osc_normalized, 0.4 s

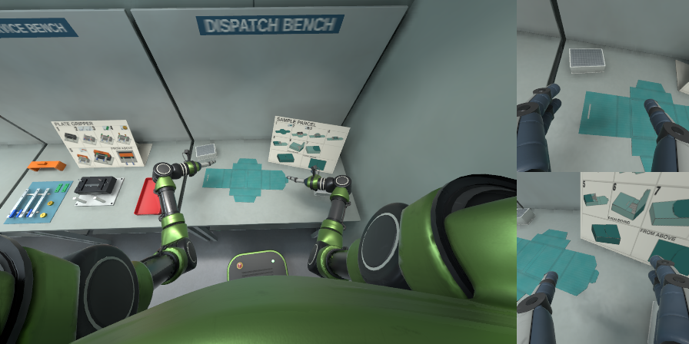R 529 -298 142, 76 23 -61, 25 -97 -6, 126, tips 0 -75 146, 12 74 147, -12 74 147. L 635 237 190, 67 -17 -72, -13 -99 11, 120, tips 0 69 146, 12 -68 147, -12 -68 147. Base. Camera 100 -8 967, 49 -6 -87, -12 -99 0

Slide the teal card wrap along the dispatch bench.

[0.000, 0.000, 0.000, 0.000, 0.000, 0.000, -1.00, 0.000, 0.000, 0.000, 0.000, 0.000, 0.000, 0.000, 0.000, 0.000, -0.047, -0.453, -0.217, 0.100, 0.082, -0.064, -0.48, 0.000, -0.081, 0.009, 0.000, 0.067, 0.008, 0.000, 0.067, 0.008, 0.000, 0.000, 0.000]
